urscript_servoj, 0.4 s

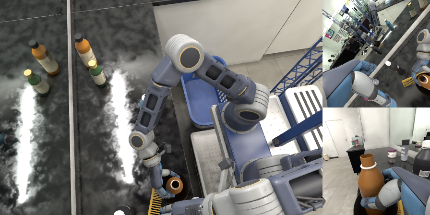R joints 28 48 51 113 40 46 -59, 550 107 108, -71 41 -58, 50 87 1, 49, tips 13 7 104, 17 68 106, 3 68 105, -10 66 102. L joints 0 -17 -10 108 4 52 -11, 555 180 384, 0 0 -100, -100 0 0, 81, tips 13 10 103, 18 -89 104, 3 -89 105, -11 -90 102. Torso joints 506. Camera 606 167 992, -7 -39 -92, -98 17 0
servoj([0.4959, 0.8344, 0.8845, 1.9642, 0.6968, 0.8086, -1.0341]) # right
rq_move(101) # right
set_thumb([0.013, 0.007, 0.104]) # right
set_index([0.017, 0.068, 0.106]) # right
set_middle([0.003, 0.068, 0.105]) # right
set_ring([-0.010, 0.066, 0.102]) # right
servoj([-0.0065, -0.2925, -0.1682, 1.8794, 0.0676, 0.9143, -0.1935]) # left
rq_move(0) # left
set_thumb([0.013, 0.010, 0.103]) # left
set_index([0.018, -0.089, 0.104]) # left
set_middle([0.003, -0.089, 0.105]) # left
set_ring([-0.011, -0.090, 0.102]) # left
set_torso([0.506])

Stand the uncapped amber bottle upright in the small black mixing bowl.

servoj([0.4956, 0.8329, 0.8849, 1.9653, 0.6974, 0.8068, -1.0337]) # right
rq_move(79) # right
set_thumb([0.013, 0.002, 0.104]) # right
set_index([0.017, 0.072, 0.105]) # right
set_middle([0.003, 0.073, 0.105]) # right
set_ring([-0.011, 0.071, 0.102]) # right
